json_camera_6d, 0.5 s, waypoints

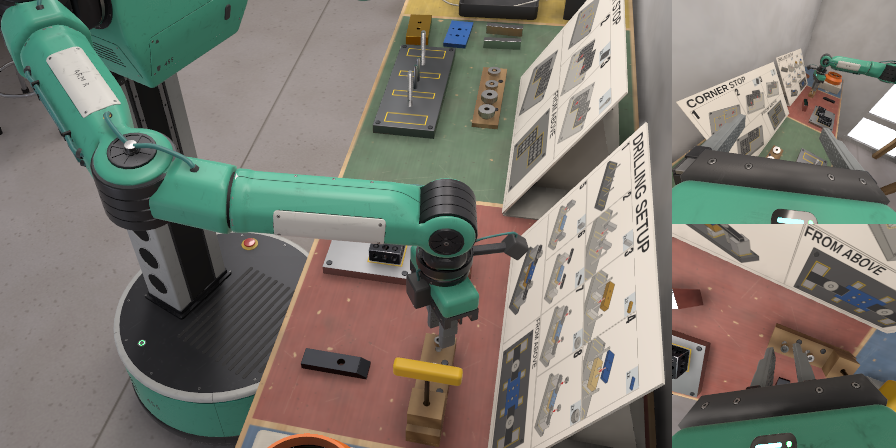R 143 143 1017, 7 72 69, 32 64 -70, 26. L 270 -544 1339, 15 88 -45, -99 13 -7, 110. Base. Camera 886, -7 -72 -69
{"right": {"position": [0.143, 0.143, 1.017], "rotation": [0.947, -0.266, 0.183, 0.315, 0.639, -0.701], "gripper": 0.026}, "left": {"position": [0.270, -0.544, 1.339], "rotation": [0.007, -0.455, -0.891, -0.989, 0.128, -0.073], "gripper": 0.110}, "base": [0.000, 0.000, 0.000]}

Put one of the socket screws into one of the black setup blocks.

{"right": {"position": [0.140, 0.161, 1.032], "rotation": [0.947, -0.258, 0.189, 0.314, 0.637, -0.704], "gripper": 0.026}, "left": {"position": [0.270, -0.545, 1.339], "rotation": [0.006, -0.455, -0.891, -0.989, 0.129, -0.073], "gripper": 0.110}, "base": [0.000, 0.000, 0.000]}
